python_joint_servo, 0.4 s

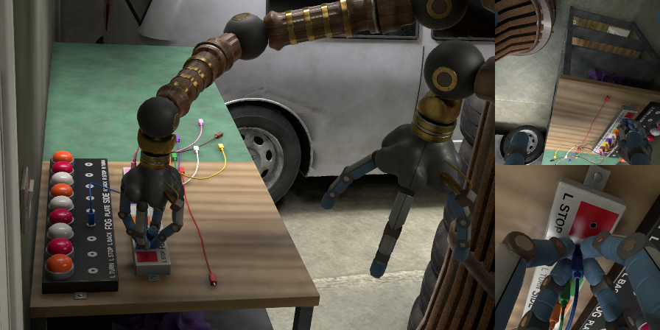R joints 25 73 -97 82 71 -83 86, 730 -64 53, 2 -5 -100, 90 -43 4, 16, tips 0 -18 179, 18 0 179, 1 18 179, -18 -1 179. L joints 98 97 -84 143 -75 77 102, 394 368 322, 5 -20 -98, 53 83 -15, 195, tips 0 110 179, 110 0 179, 0 -110 179, -110 0 179. Torso joints 452. Base. Camera 892 1336 885, -23 -88 -42, -97 21 10
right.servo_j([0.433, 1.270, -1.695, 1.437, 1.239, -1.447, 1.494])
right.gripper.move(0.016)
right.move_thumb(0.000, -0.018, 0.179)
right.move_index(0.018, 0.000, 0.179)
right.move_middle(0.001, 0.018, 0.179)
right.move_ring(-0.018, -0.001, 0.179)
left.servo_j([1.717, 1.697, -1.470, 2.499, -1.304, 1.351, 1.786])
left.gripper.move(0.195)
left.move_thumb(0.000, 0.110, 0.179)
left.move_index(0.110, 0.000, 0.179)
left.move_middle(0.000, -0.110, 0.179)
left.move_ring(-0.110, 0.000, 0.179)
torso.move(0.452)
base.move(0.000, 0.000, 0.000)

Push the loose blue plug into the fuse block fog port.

right.servo_j([0.435, 1.259, -1.699, 1.424, 1.235, -1.436, 1.482])
right.gripper.move(0.001)
right.move_index(0.017, 0.000, 0.179)
right.move_middle(-0.016, -0.001, 0.168)
right.move_ring(0.001, 0.017, 0.168)
left.servo_j([1.714, 1.698, -1.469, 2.497, -1.303, 1.352, 1.787])
